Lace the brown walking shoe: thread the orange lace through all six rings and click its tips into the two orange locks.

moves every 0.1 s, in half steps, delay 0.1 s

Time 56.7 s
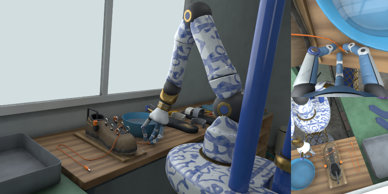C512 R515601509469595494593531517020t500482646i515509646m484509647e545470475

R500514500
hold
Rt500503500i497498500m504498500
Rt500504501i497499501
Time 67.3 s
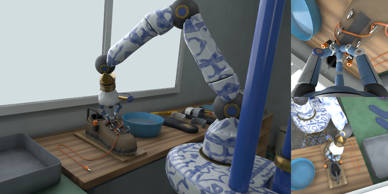C512 R473577499510592538430534437002t500491646i508505645m493504645e531472456

hold
Rt500495501i505503502m495503502
Rt500494500i505503501m495503501
hold
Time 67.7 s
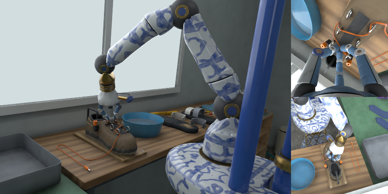C512 R473577498510592538430534437007t500488647i510506646m490506647e530472456

hold
Rm498501500
Rm498501500
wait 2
Rt500505500i496498500m504498500
hold
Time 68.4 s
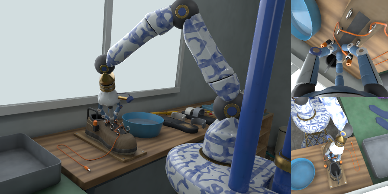C512 R473577498510592538430534437015t500485646i513508647m487508646e530472456

hold
Rt500503499i495497498m504498498
Rt500506497i491495495m508495496
R498500498t500500501i501500500m500500501
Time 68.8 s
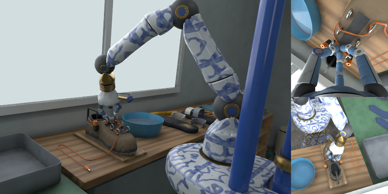C512 R473577498510592538430534437003t500490646i508505646m491505646e530472456

Rt500498501i503501501
R498500496t500498501
Ri501501501m499501500
R498500498
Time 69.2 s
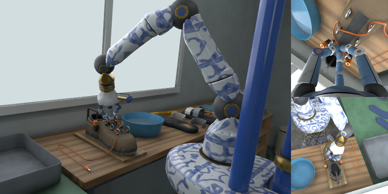C512 R473577498510592538430534437005t500489647i509505646m491505647e530472456

Rt500495500i504503500m496503500
hold
hold
Rm498501500
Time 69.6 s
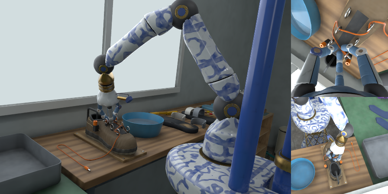C512 R472577498510592538430534437012t500485647i512507646m488507647e530473456

hold
hold
Ri501500501
hold
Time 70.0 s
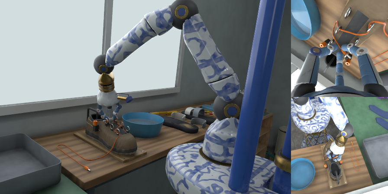C512 R472577498510592538430534437014t500484647i512507646m487508646e530473456

R500492500i502501501m499500500
R500478500
R500470498500496496500
R496476494501488490500
